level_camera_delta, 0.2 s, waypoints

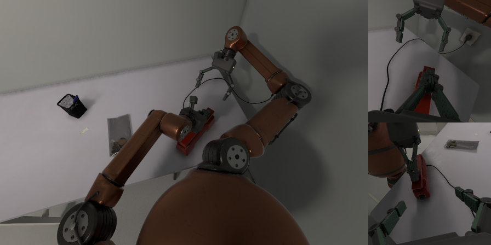R 127 602 536, -38 72 -57, -83 0 55, 138. L 106 613 431, 51 58 63, 78 0 -62, 0. Camera 733, 0 85 52, 100 0 0

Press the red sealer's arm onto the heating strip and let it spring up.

R500500500500500500500 L475412468500501500501
